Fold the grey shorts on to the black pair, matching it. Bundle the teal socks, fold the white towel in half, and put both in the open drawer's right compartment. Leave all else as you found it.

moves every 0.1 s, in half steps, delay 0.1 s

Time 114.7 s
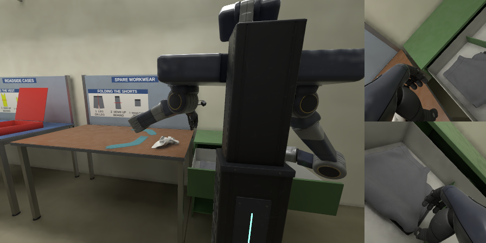C510 R591615460500600500497500600047t515516625i521578626m504578625r488578622l472580609e651563380 L519551477500600500460500408058t515490624i521417625m504417625r487417622l472414610e442534429

R514418517500484500500
R516420520500484500500
R519422523500482500500
R521428526500482500500
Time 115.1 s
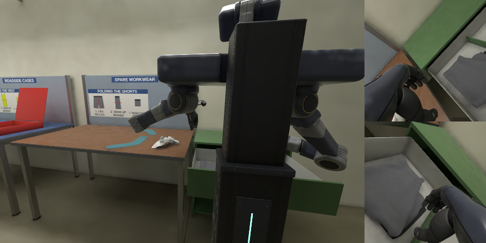C510 R594600464500600500486500599047t515516625i521578626m504578625r488578622l472580609e655559384 L519551477500600500460500408058t515490624i521417625m504417625r487417622l472414610e442534429

R526434528500484500500
R526444528500484500500
R524452529500482500500
R527458533500480500500
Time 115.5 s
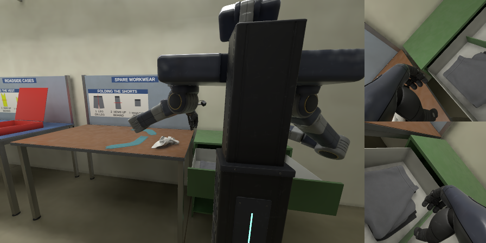C510 R599586470500600500472500596047t515516625i521578626m504578625r488578622l472580609e662550391 L519551477500600500460500408058t515490624i521417625m504417625r487417622l472414610e442534429

R531462534500480500500
R533462538501480502500
R536462541501480502500
R539464545500478500500
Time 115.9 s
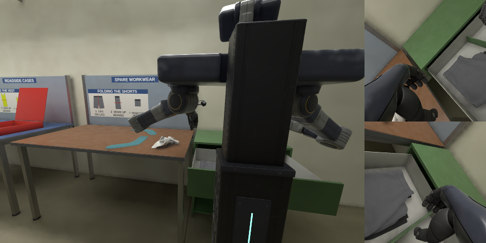C510 R607576480500600500456500590047t515516625i521578626m504578625r488578622l472580609e668539397 L519551477500600500460500408058t515490624i521417625m504417625r487417622l472414610e442534429

R542466548500478500500
R546468550500480500500e507464531
R547470552500480500500e502468534
R550472555500478500500e494474541
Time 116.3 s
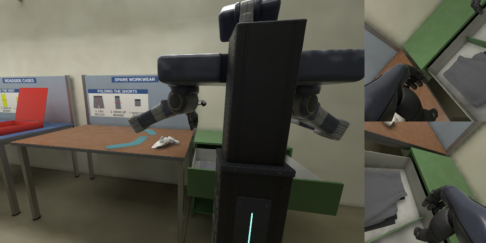C510 R617569492500600499442501581047t515516625i521578626m504578625r488578622l472580609e670531404 L519551477500600500460500408058t515490624i521417625m504417625r487417622l472414610e442534429

R552474558503478500500e488478546
R555478561503478500500e484478549
R557482564500478500500e477474557
R561486569499480498500
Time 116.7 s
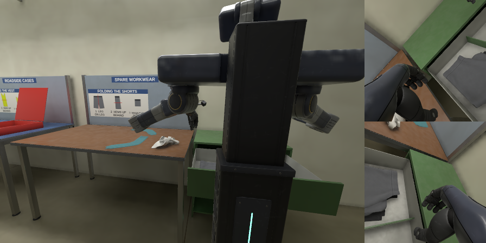C510 R628565504500600500430500572047t515516625i521578626m504578625r488578622l472580609e668527412 L520551477500600500460500408058t515490624i521417625m504417625r487417622l472414610e442534429

R561490566502480499500
R550494552502484499500
R535498536502490499500
R518498516
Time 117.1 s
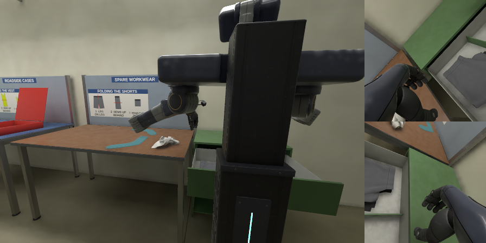C510 R639563517500600500421500561047t515516625i521578626m504578625r488578622l472580609e660520426 L520551477500600500460500408058t515490624i521417625m504417625r487417622l472414610e442534429

hold
hold
hold
hold
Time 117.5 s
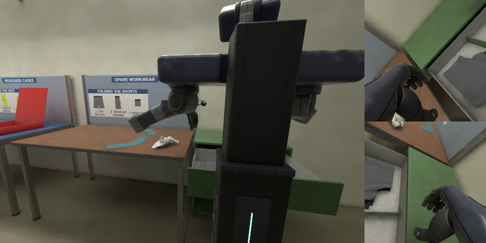C510 R641563518500600500421500561047t515516625i521578626m504578625r488578622l472580609e658519429 L520551477500600500460500408058t515490624i521417625m504417625r487417622l472414610e442534429

B500504500
R499500498500498500500 B501512500
B501520500
B502528500
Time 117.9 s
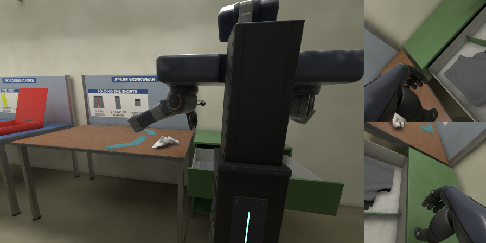C510 R639563519500600500420500560047t515516625i521578626m504578625r488578622l472580609e655519430 L517550477499600500460500408058t515490624i521417625m504417625r487417622l472414610e440534430

B502535500
B502542499
B503548499
B503553499
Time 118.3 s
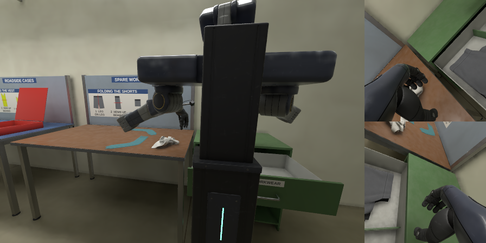C510 R622563522500600500420500560047t515516625i521578626m504578625r488578622l472580609e640519433 L500551481499600500460500408058t515490624i521417625m504417625r487417622l472414610e426534433

B503558500
B504562500
B504565500
B504568499
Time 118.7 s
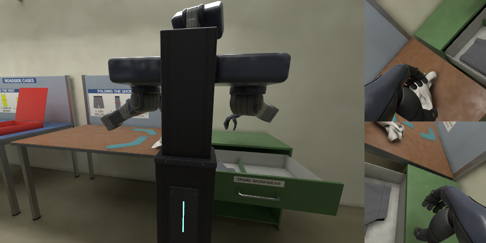C510 R592563528500600500420500560047t515516625i521578626m504578625r488578622l472580609e608519439 L471551487500600500460500408058t515490624i521417625m504417625r487417622l472414610e393534440

B504569499
B504569499
B504568500
B504566500
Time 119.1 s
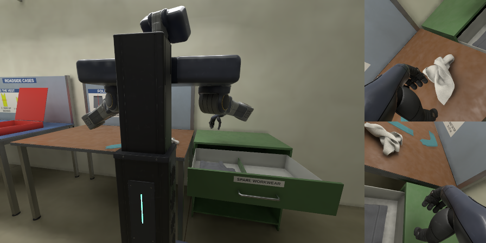C510 R562563534500600500420500560047t515516625i521578626m504578625r488578622l472580609e578519445 L441551493500600500460500408058t515490624i521417625m504417625r487417622l472414610e363534446

B504564499
B503560499
B503556500
B503551500
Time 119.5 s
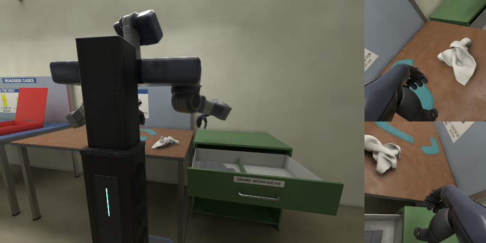C510 R536563540500600500420500561047t515516625i521578626m504578625r488578622l472580609e552519450 L414551499500600500460500408058t515490624i521417625m504417625r487417622l472414610e337534452

L503498497500500500500 B503545499
B502538499
B502531500
B502524500
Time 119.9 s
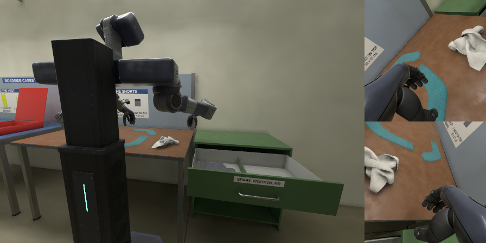C510 R519563543500600500421500561047t515516625i521578626m504578625r488578622l472580609e535519454 L397551503500600500460500409058t515490624i521417625m504417625r487417622l472414610e320534455

B501516500
B500508500
B502503502
B508505508
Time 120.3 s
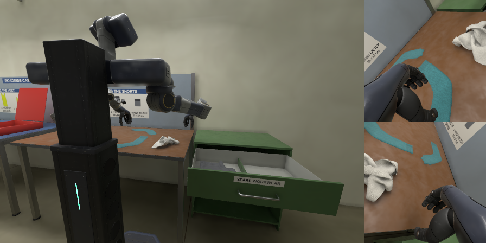C510 R514563544500600500420500561047t515516625i521578626m504578625r488578622l472580609e530519455 L392551503500600500460500408058t515490624i521417625m504417625r487417622l472414610e315534457

B516511517
B523517526
B530523533
B537528540
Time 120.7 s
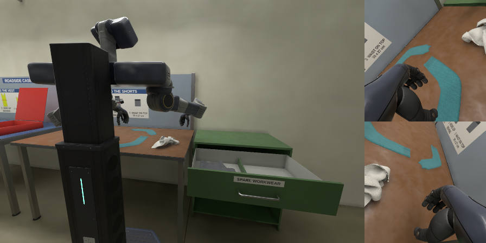C510 R497563561500600500416500555047t515516625i521578626m504578625r488578622l472580609e519519474 L379551511499600500467500406058t515490624i521417625m504417625r487417622l472414610e305534459

B542532546
B546535550
B549537554
B551539557
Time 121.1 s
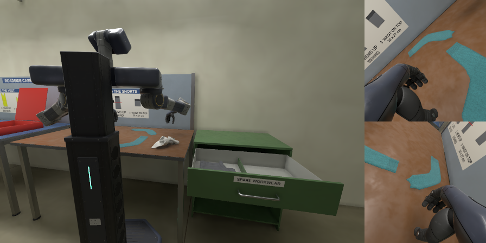C510 R464563588500600500410500543047t515516625i521578626m504578625r488578622l472580609e501519500 L353551524500600500479500402058t515490624i521417625m504417625r487417622l472414610e289534461

B552541559
B552541559
B551540557
B549538555
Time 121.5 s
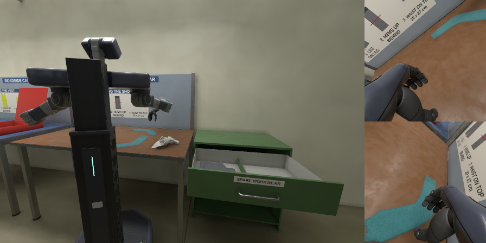C510 R405563621500600500403500524047t515516625i521578626m504578625r488578622l472580609e455519545 L310551535500600500499500400058t515490624i521417625m504417625r487417622l472414610e258534460

B546535552
B542532547
B537528541
B531524534
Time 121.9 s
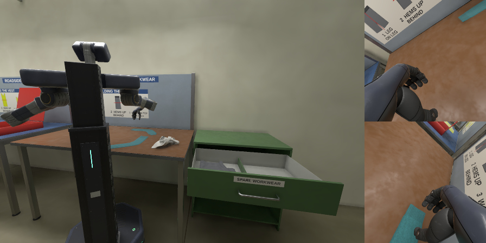C510 R364563635500600500401500511047t515516625i521578626m504578625r488578622l472580609e428519564 L281551537500600500513500401058t515490624i521417625m504417625r487417622l472414610e241534457

B525518527
B518512519
B510507511
hold
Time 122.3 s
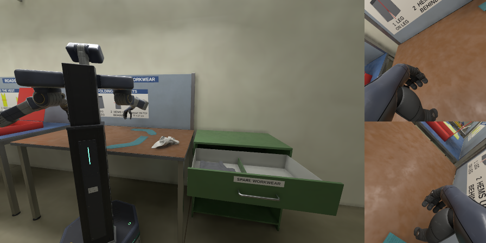C510 R339563641501600500400501503047t515516625i521578626m504578625r488578622l472580609e404519577 L263551537500600500520500402058t515490624i521417625m504417625r487417622l472414610e229534453

hold
hold
hold
hold
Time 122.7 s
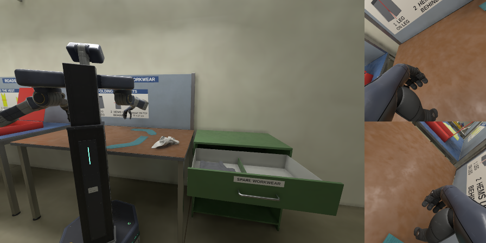C510 R340563640500600500400500503047t515516625i521578626m504578625r488578622l472580609e404519577 L265550536500600500520500402058t515490624i521417625m504417625r487417622l472414610e229534453

hold
hold
hold
hold
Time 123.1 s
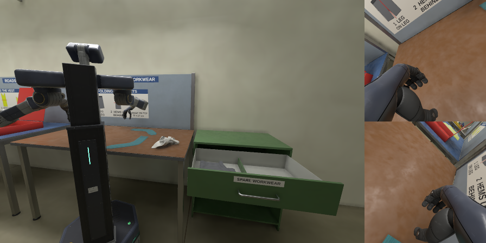C510 R339563641500600500400500503047t515516625i521578626m504578625r488578622l472580609e404519577 L264551537500600500520500402058t515490624i521417625m504417625r487417622l472414610e229534453

hold
R514506499
R530514499500502500500
R546524499500504500500
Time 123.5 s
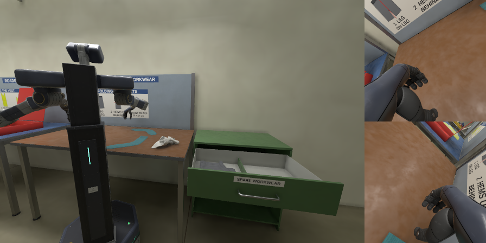C510 R341564641500600500400500503047t515516625i521578626m504578625r488578622l472580609e405519577 L264551537500600500520500402058t515490624i521417625m504417625r487417622l472414610e229534453

R552532501500506500500
R550536501500506500500
R544538500500506500500
R538542500500504500500
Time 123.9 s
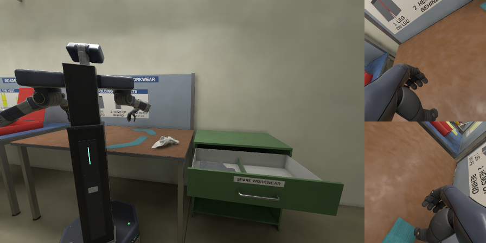C510 R353573641500600500400500508047t515516625i521578626m504578625r488578622l472580609e412525574 L264551537500600500520500402058t515490624i521417625m504417625r487417622l472414610e229534453

R533544499500504500500
R524546501500506500500
R518548500500506500500e501514494
R514552499
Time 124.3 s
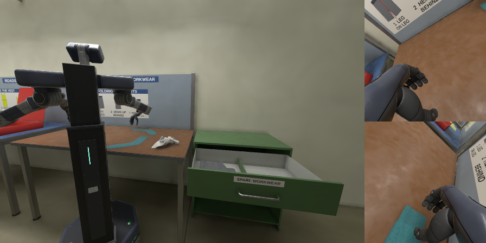C510 R359584642500600500401500512047t515516625i521578626m504578625r488578622l472580609e414530571 L264551537500600500520500402058t515490624i521417625m504417625r487417622l472414610e229534453

R510552500502502499500
R503542497
R503528497500502500500
R500512497
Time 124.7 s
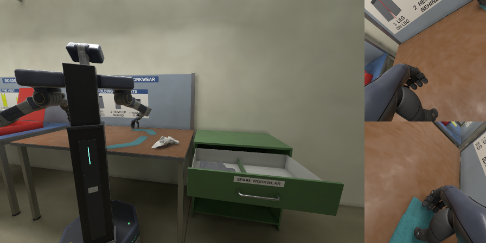C510 R360592642500600500401500513047t515516625i521578626m504578625r488578622l472580609e413533570 L264551537500600500520500402058t515490624i521417625m504417625r487417622l472414610e229534453

hold
hold
R500498497
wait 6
R500500497
R500504497
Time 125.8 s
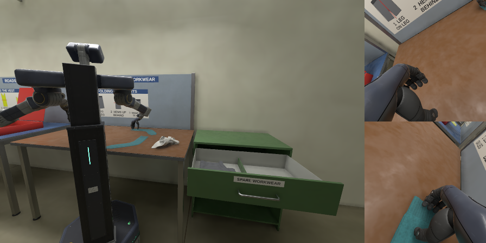C510 R360594642500600500401500514047t515516625i521578626m504578625r488578622l472580609e412534570 L264551537500600500520500402058t515490624i521417625m504417625r487417622l472414610e229534453

R500506497
R499504498
R500504497
R500504497
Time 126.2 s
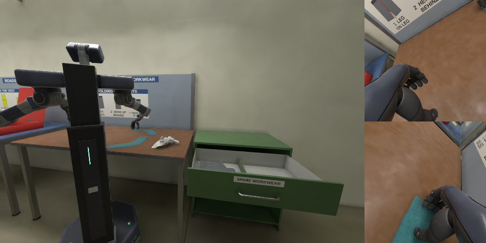C510 R360595642500600500401500514047t515516625i521577625m504577625r488578622l472580609e412534570 L264551537500600500520500402058t515490624i521417625m504417625r487417622l472414610e229534453

hold
hold
Ri500501500
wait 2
Rt500505500i500496500m500496500r500495500l501496500
Rt500506500i500495500m500495500l501495500
R502506496i500495500m500495500r500494500l500495500
Rt500505500i500495500m500495500r500494500l500495500
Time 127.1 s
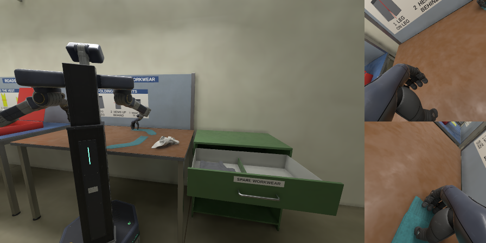C510 R360595642500600500401500514041t515518625i521574625m504574625r488574622l473577609e411534570 L264551537500600500520500402058t515490624i521417625m504417625r487417622l472414610e229534453

R503504497t500505500i500495500m500495500r500494500l500495500
Rt501505500i500495500m500495500r500494500l500495500
Rt500505500i500495500m500495500r500494500l500495500
Rt500506500i500495500m500495500r500494500l500495500
